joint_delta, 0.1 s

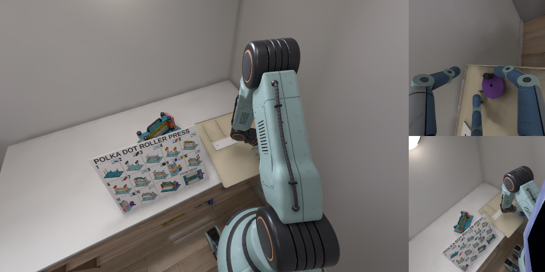R joints 20 46 121 -69 56 -7, 221 -309 55, -50 -67 -55, 33 44 -83, 71, tips 0 -43 146, 38 22 146, -38 21 146. Torso joints 290. Base. Head -26 54. Camera 37 178 732, 52 -25 -81, -44 -90 0

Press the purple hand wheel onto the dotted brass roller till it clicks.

R498526491488495522501t500500500i501500500m499500500 B500500500
